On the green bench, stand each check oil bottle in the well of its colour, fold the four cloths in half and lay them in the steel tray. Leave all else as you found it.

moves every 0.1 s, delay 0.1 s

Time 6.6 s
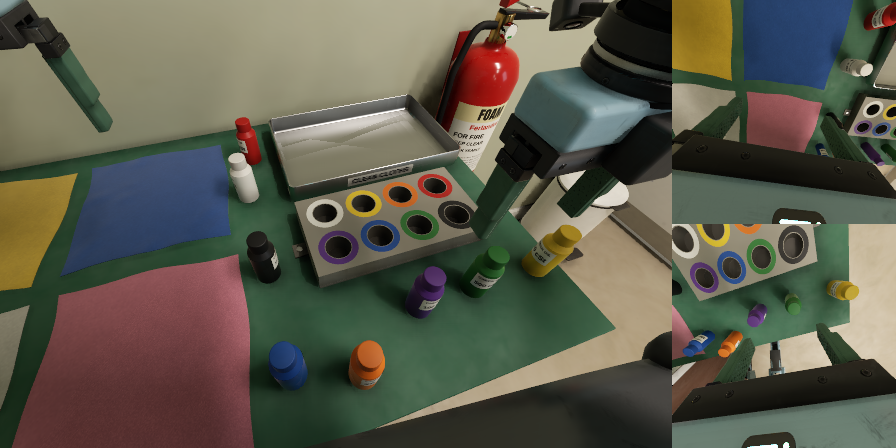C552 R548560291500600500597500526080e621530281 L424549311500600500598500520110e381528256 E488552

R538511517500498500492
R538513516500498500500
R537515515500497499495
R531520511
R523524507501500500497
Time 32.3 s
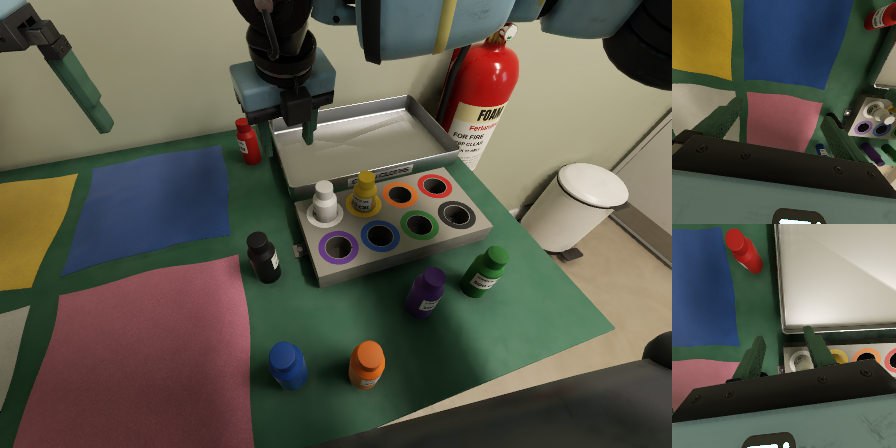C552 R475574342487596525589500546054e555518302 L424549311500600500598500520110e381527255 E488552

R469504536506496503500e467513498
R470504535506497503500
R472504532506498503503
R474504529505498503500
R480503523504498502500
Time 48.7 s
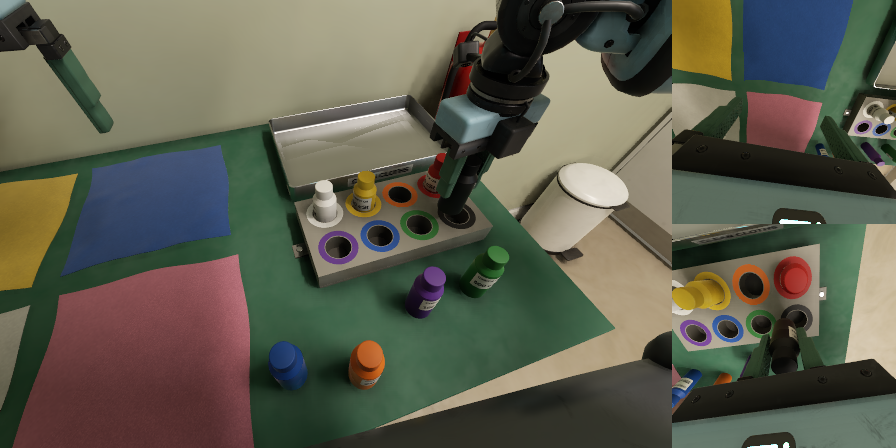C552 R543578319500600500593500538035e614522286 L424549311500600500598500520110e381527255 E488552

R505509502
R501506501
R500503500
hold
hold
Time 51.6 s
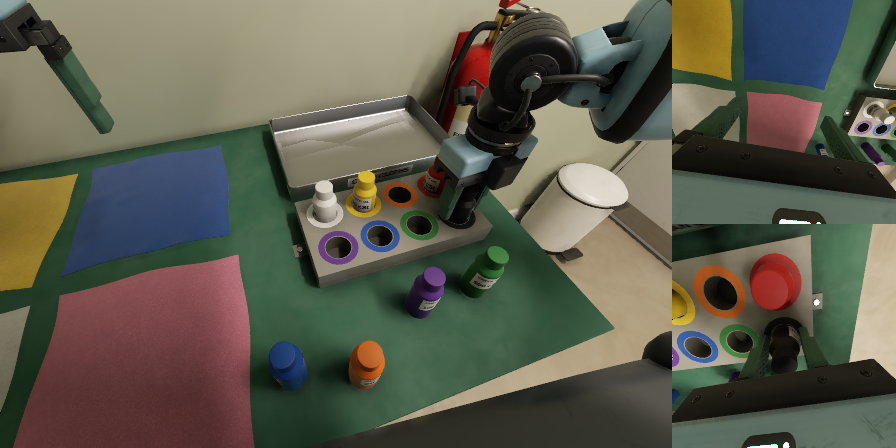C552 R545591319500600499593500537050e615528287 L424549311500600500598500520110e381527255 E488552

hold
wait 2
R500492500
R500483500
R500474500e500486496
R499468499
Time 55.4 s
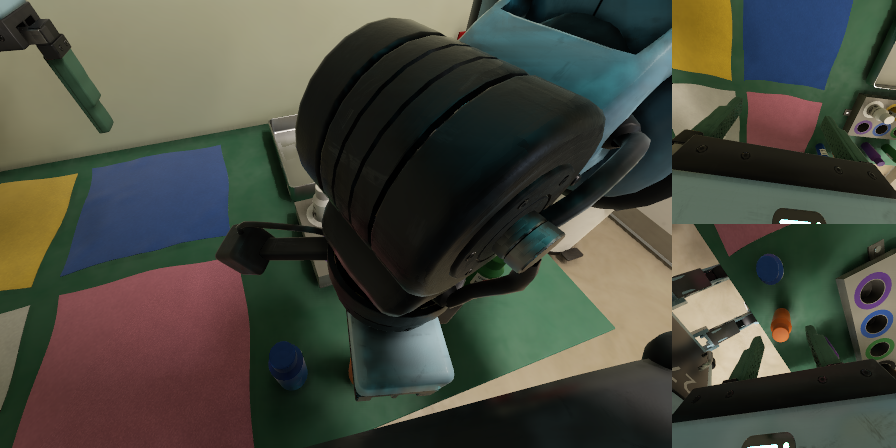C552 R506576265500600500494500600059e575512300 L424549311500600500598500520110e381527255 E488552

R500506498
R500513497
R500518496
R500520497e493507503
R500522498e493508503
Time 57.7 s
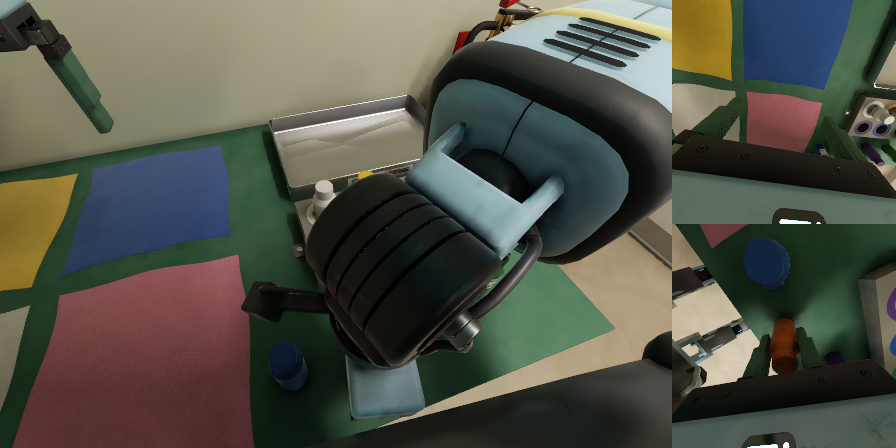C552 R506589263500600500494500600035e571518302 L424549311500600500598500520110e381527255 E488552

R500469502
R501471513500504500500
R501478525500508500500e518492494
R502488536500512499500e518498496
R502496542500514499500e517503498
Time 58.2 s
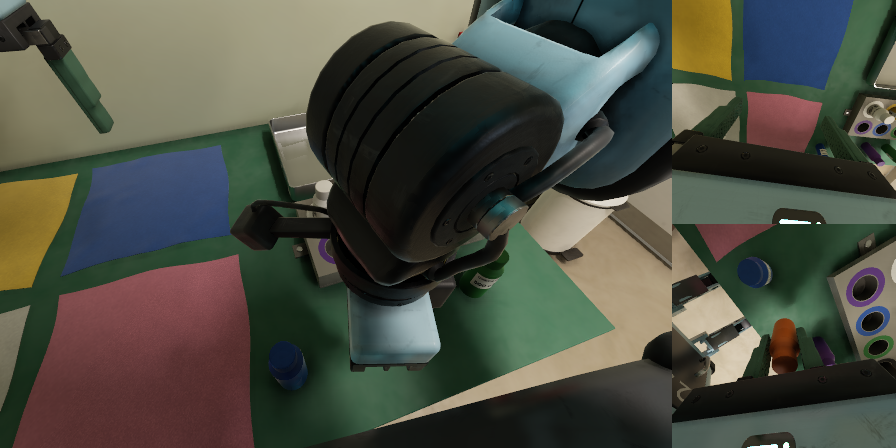C552 R506576275500600500507500600035e579513299 L424549311500600500598500520110e381527255 E488552

R502500544500514500500e515506499
R504501543500514500500e514506499
R508500541501515500500
R513500538501516500500
R519500534500516500500
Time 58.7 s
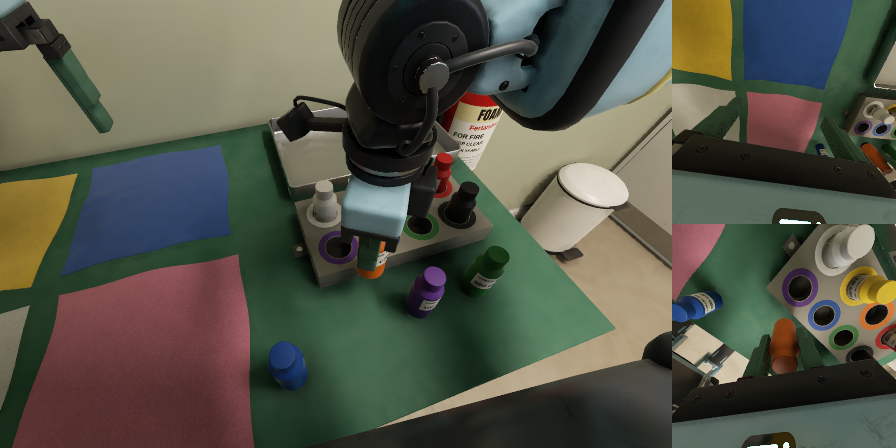C552 R510577295500600500532500595035e587517299 L424549311500600500598500520110e381527255 E488552

R523500530500516500500
R525500529501515500500e522502492
R525500529500515500500
R523500529500516500500
R519500530500516499500
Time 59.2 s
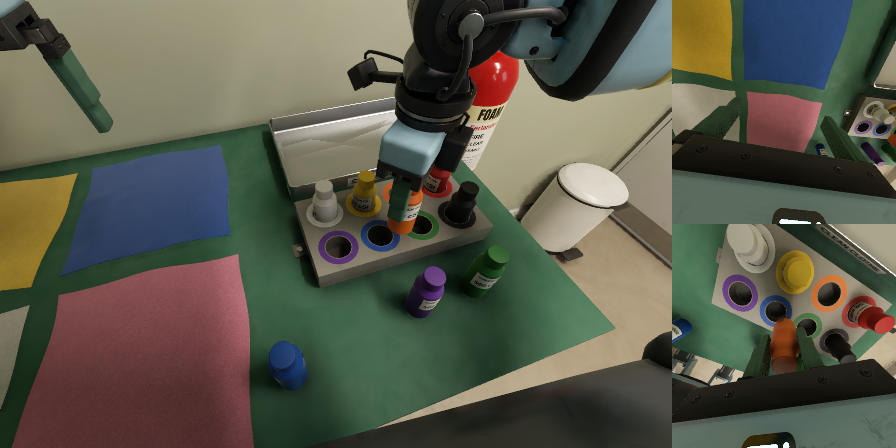C552 R523577313500600500561500579035e598519295 L424549311500600500598500520110e381527255 E488552

R511500532500516499500
R503500533500515500500
R498500530501514500500e491499504
R497502526501512500500e488498505
R497506518501508500500
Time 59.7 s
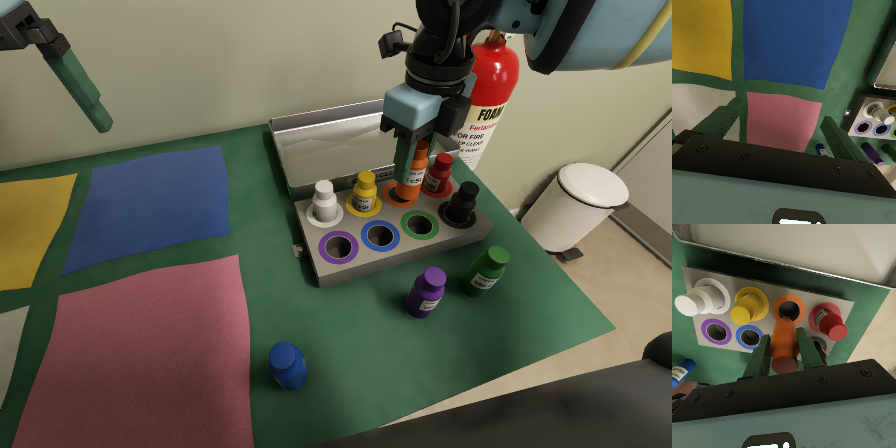C552 R524578329500600500579500561035e596521297 L424549311500600500598500520110e381527255 E488552

R498511509500504500500
R500510503
R500506501
R500502500
hold
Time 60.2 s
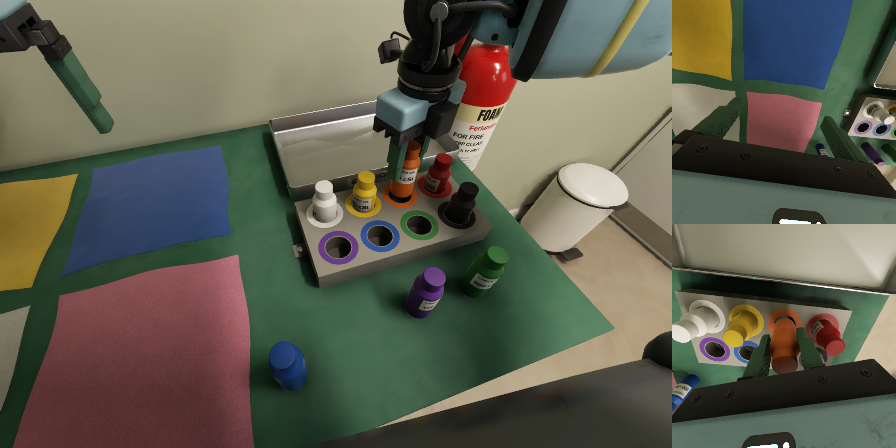C552 R524581331500600500580500560035e595523298 L424549311500600500598500520110e381527255 E488552

hold
R501504500
R501507500
hold
R500502499
hold
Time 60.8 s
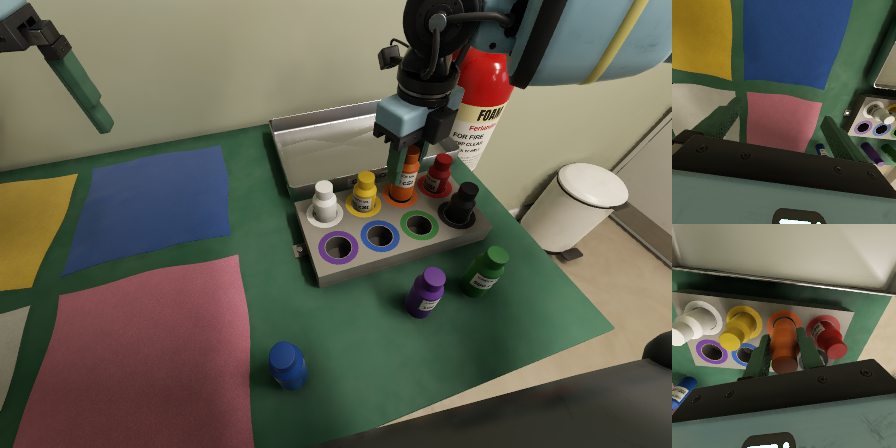C552 R524583330500600500580500560035e595523298 L424549311500600500598500520110e381527255 E488552

hold
hold
R500502500
R500504500
R500505500
R500506500
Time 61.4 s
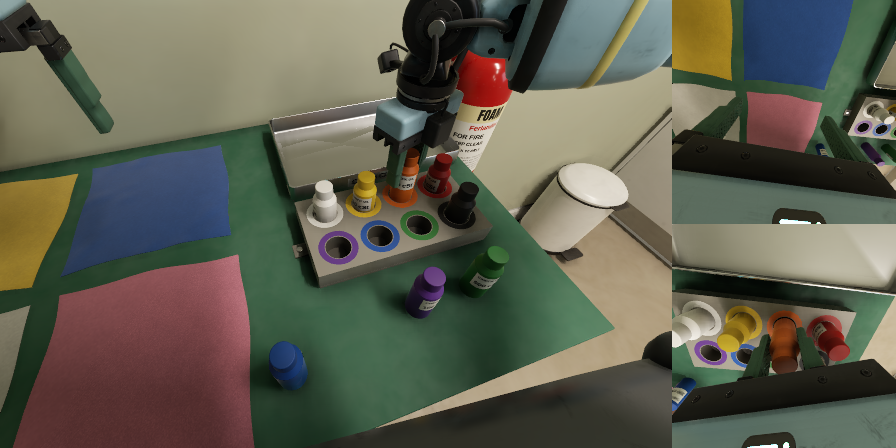C552 R524585330500600500580500560035e595524298 L424549311500600500598500520110e381527255 E488552

R500508500
R500509500
R500509500
R500509500
R500507500
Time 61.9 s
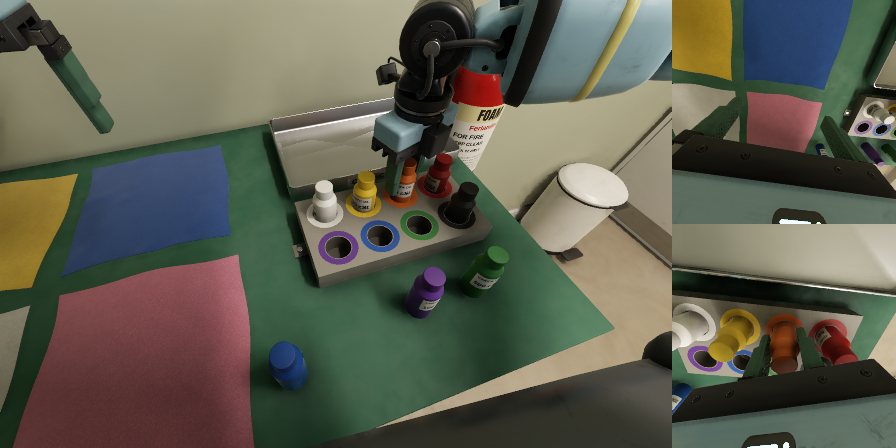C552 R524589330500600500580500560035e595527299 L424549311500600500598500520110e381527255 E488552

hold
hold
R500500500
hold
hold
R500500500500500500515
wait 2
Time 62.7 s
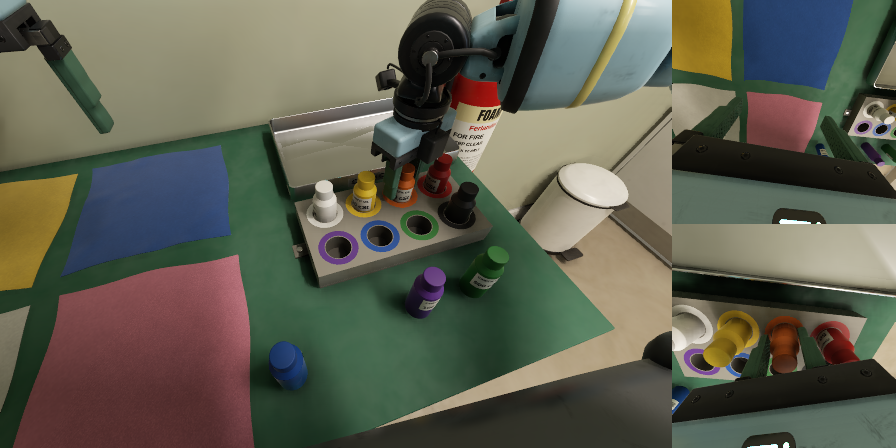C552 R524590330500600500580500560050e595527299 L424549311500600500598500520110e381527255 E488552

hold
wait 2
R500492500
R500484500
R500475500e499487497
R501469498e500482495
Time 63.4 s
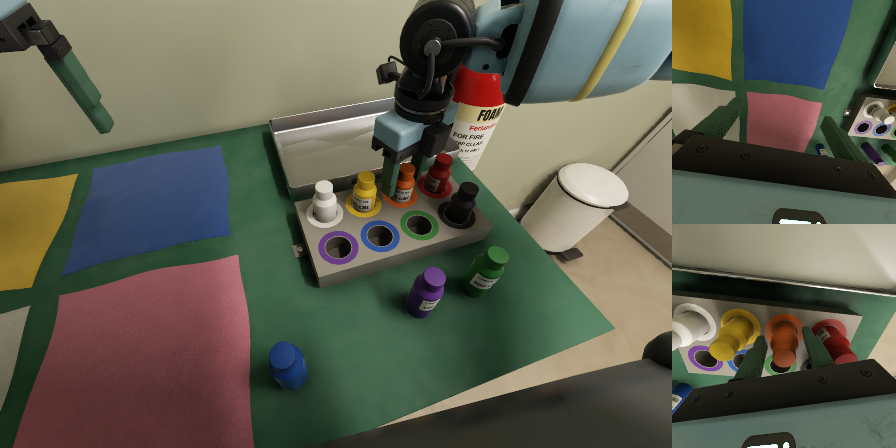C552 R524584330500600500580500560050e595524298 L424549311500600500598500520110e381527255 E488552

R503465493
R508468486500502500503
R514482476500503500500
R520496468500504500504
R522504464500505500500
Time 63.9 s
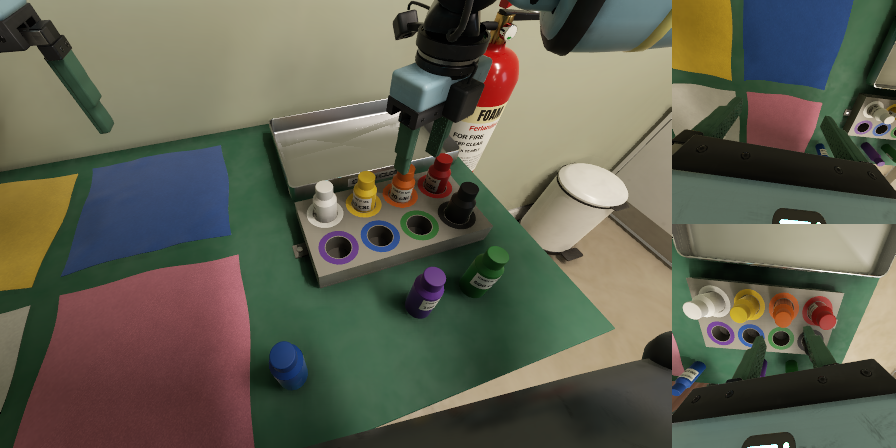C552 R530572321500600500582500557055e603519292 L424549311500600500598500520110e381527255 E488552

R522506463500505500500e528501482
R522506462499505500500
R522506462499505500500
R521505466499505500500e524512484
R518505470499504499503e521514487
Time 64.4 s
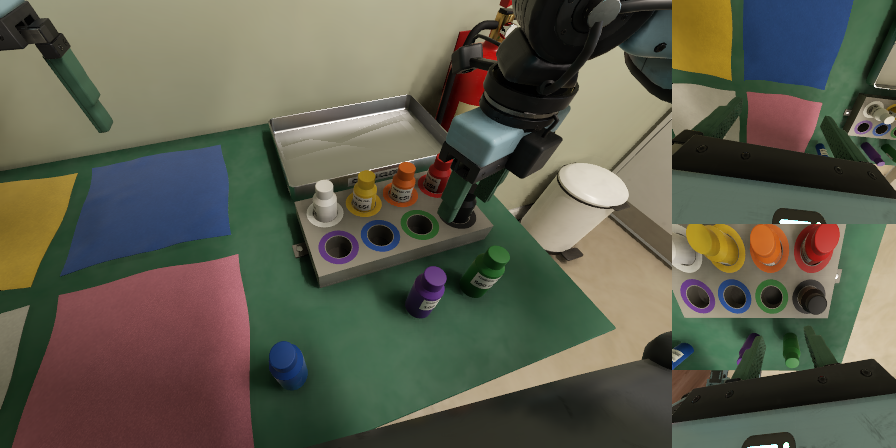C552 R541575302500600500587500549055e618522282 L424549311500600500598500520110e381527255 E488552

R514504477499503499500
R510503483500502500500
R506501490
R503501495500501500500
R501500498
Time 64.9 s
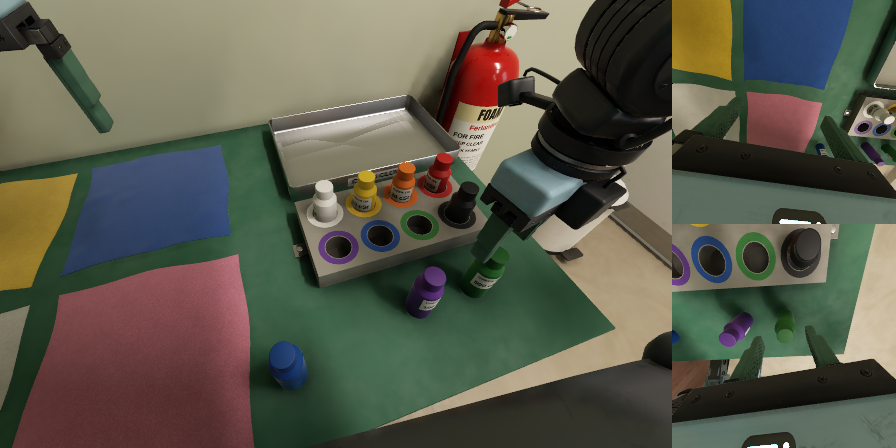C552 R547576293500600500589500546058e623525278 L424549311500600500598500520110e381527255 E488552

R501500499
hold
hold
hold
R500506500
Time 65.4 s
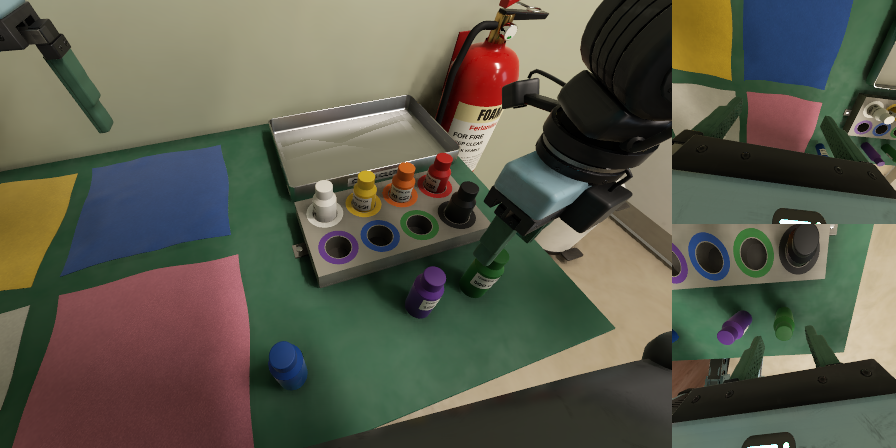C552 R547576292500600500589500545058e624525278 L424549311500600500598500520110e381527255 E488552

R500513500
R500518499
R500520500
R500521500
R500521500e498505502
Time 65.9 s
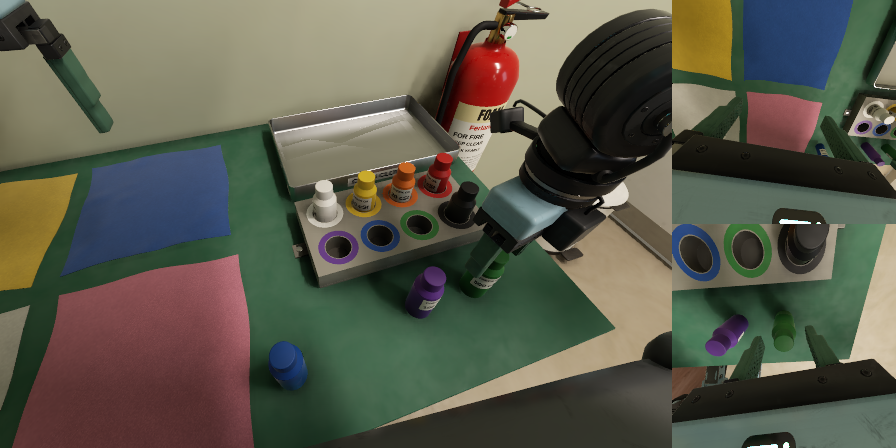C552 R547585292500600500589500545058e624529279 L424549311500600500598500520110e381527255 E488552

R500519500
R500515500500500500500
R500509500
R500504500
hold
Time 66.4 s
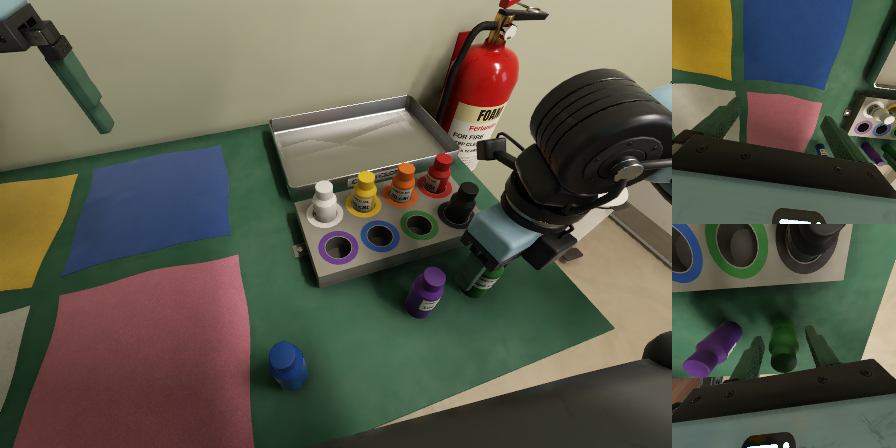C552 R547592292500600500589500545058e624531279 L424549311500600500598500520110e381527255 E488552

hold
hold
R500500500500500500466
hold
hold
hold
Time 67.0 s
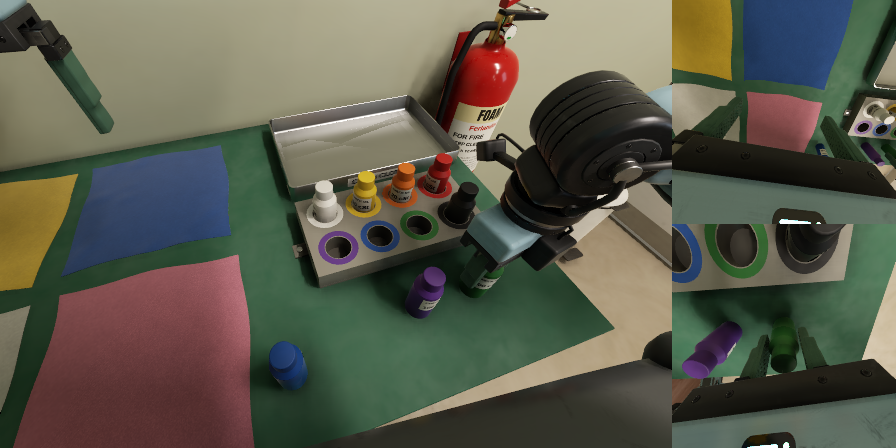C552 R547592292500600500589500545035e624531279 L424549311500600500598500520110e381527255 E488552

hold
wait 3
R500492500
R500484500
R499474501
R498469503
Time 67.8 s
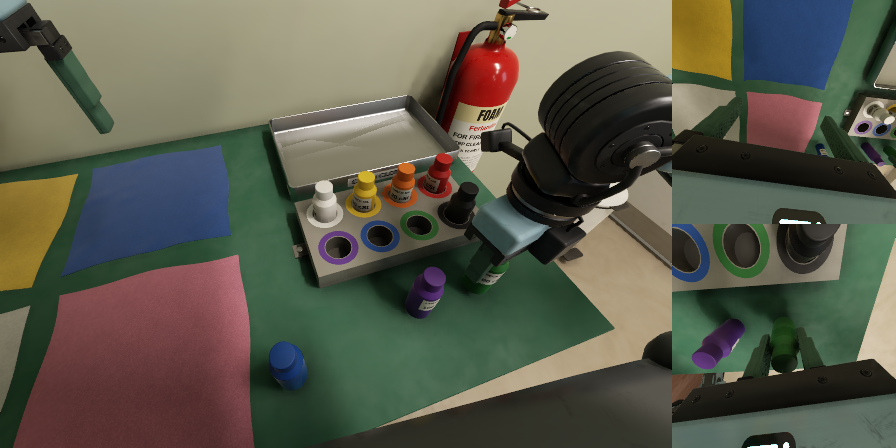C552 R547586292500600500589500545035e624529279 L424549311500600500598500520110e381527255 E488552

R489473513500501500500e488483507
R480482524
R475491532500502500500
R473497534500503500500
R475500532
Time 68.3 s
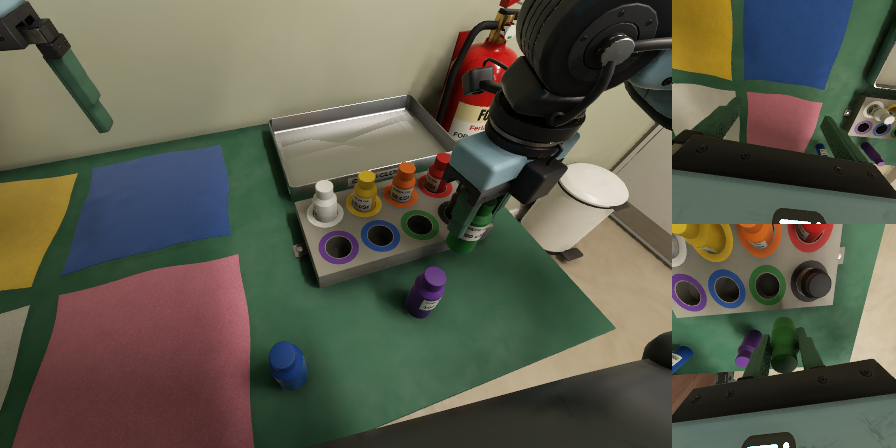C552 R536577306500600499591500542035e613523287 L424549311500600500598500520110e381527255 E488552

R478501528500502500500
R485505520e484497510
R492510511e492499505
R497509504e498502502
R499506501e501504501
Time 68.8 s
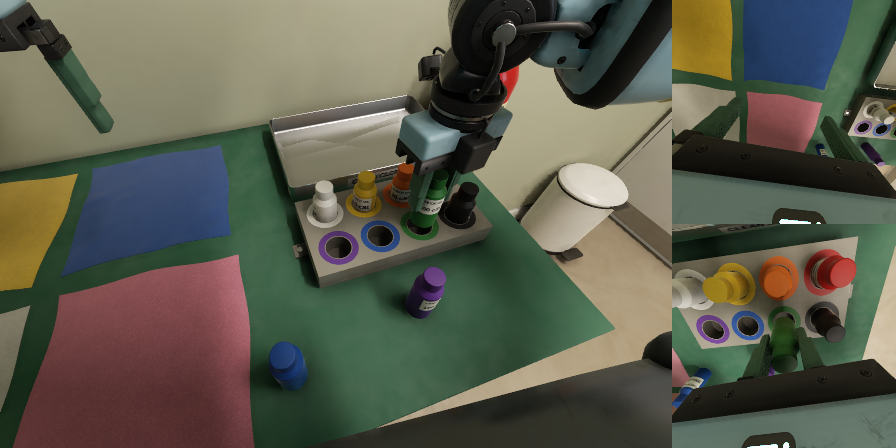C552 R530581314500600499591500541035e604523293 L424549311500600500598500520110e381527255 E488552

R500502500
hold
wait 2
R500503500
R501506500
R501505499
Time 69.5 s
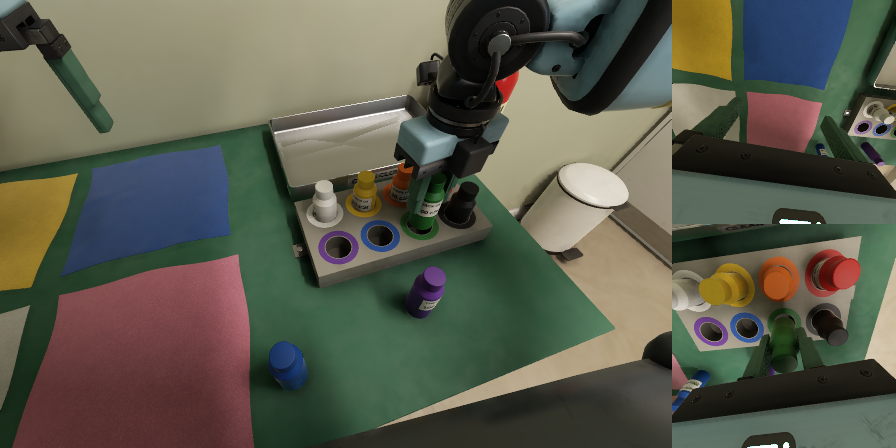C552 R530583314500600499591500541035e605524293 L424549311500600500598500520110e381527255 E488552

hold
R500500500
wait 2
R500502500
R500505501
R500506501
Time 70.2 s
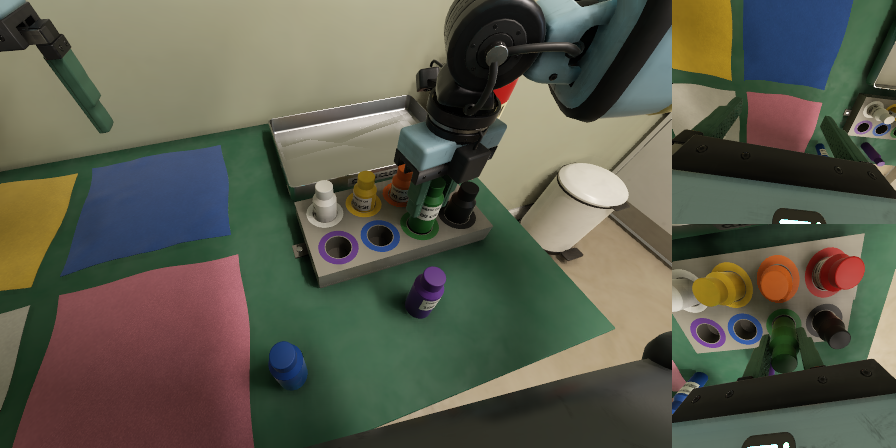C552 R530584314500600499591500541035e605525293 L424549311500600500598500520110e381527255 E488552

R500506500
R500508499
R500509500
R500510500
R500510500
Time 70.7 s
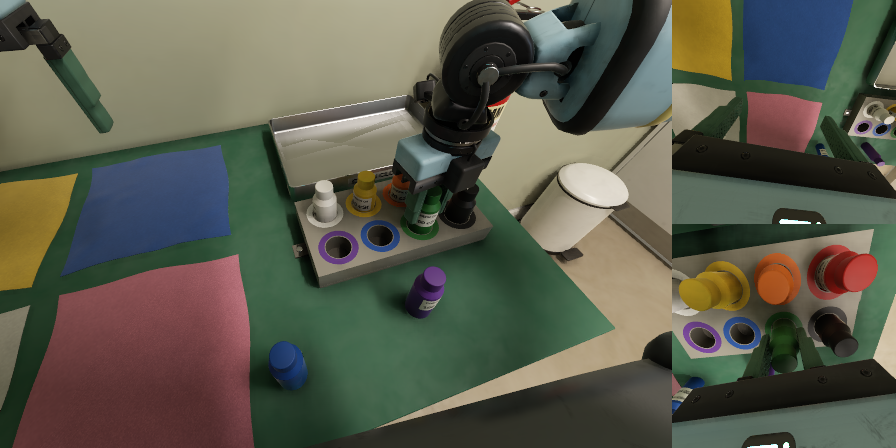C552 R530588314500600499591500541035e605527294 L424549311500600500598500520110e381527255 E488552

R500507500
R500504500
hold
hold
hold
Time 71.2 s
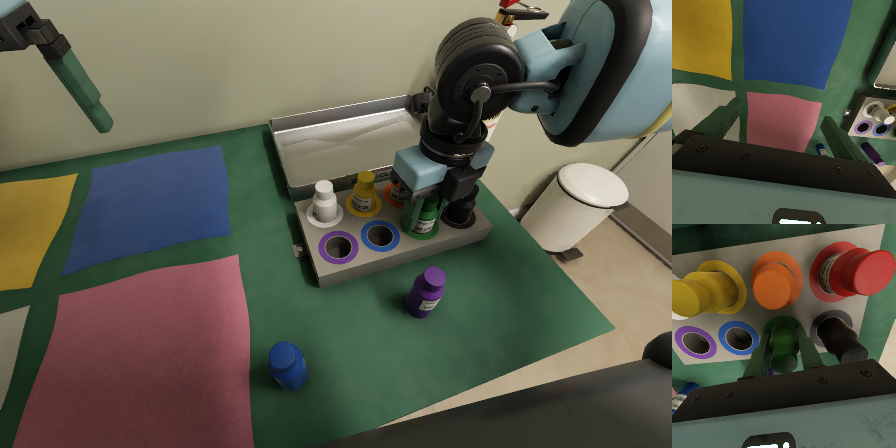C552 R530591314500600499591500541035e605528294 L424549311500600500598500520110e381527255 E488552

R500500500501500500515
hold
hold
hold
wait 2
R500492500
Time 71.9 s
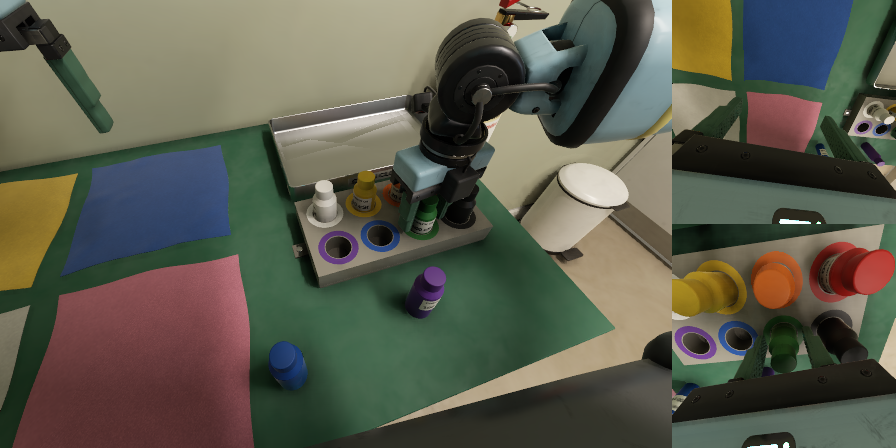C552 R530591314500600500591500541050e605528294 L424549311500600500598500520110e381527255 E488552

R500482500
R500472500e501486496
R499466499e499483496
R496465496499497500500e497483497
R493470492499494500503
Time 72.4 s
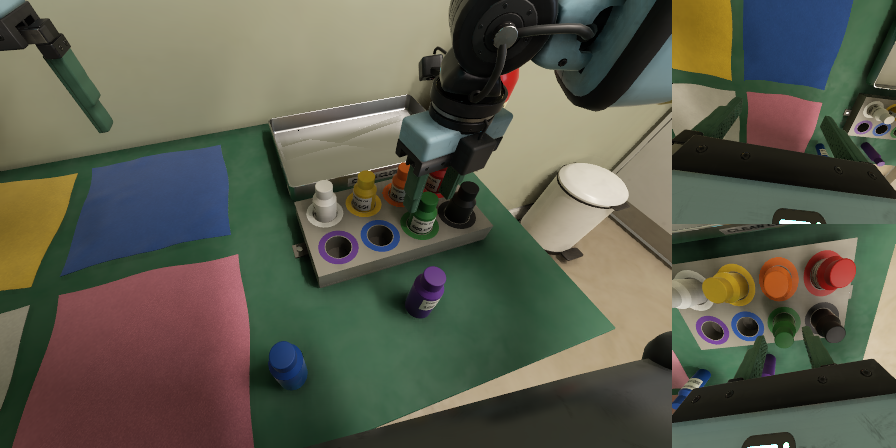C552 R529576313500600500591500542050e604521292 L424549311500600500598500520110e381527255 E488552

R489482487500489500500
R485492484500485500500
R482498482500483500500
R482500481500483500500
R482500480500483500500
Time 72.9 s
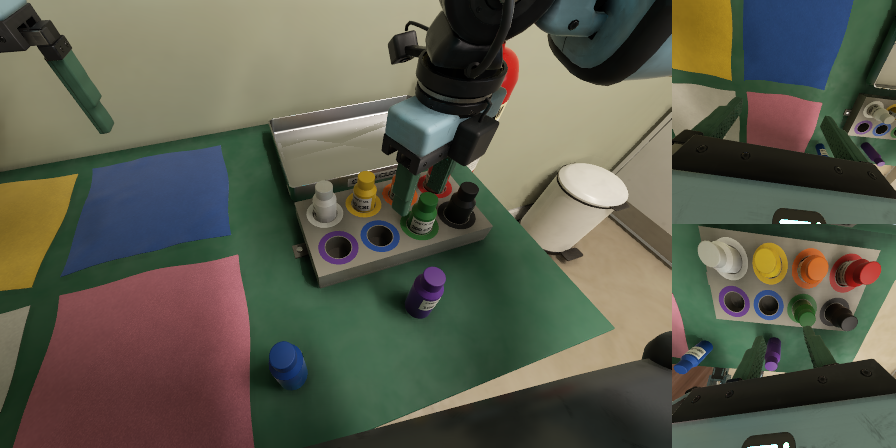C552 R521571304500600500574500567053e599519294 L424549311500600500598500520110e381527255 E488552

R482500480500483500504e485495505
R482500481500483500500e485495505
R482500481500483500504e484495505
R482500480500483500500
R482500480500483500500
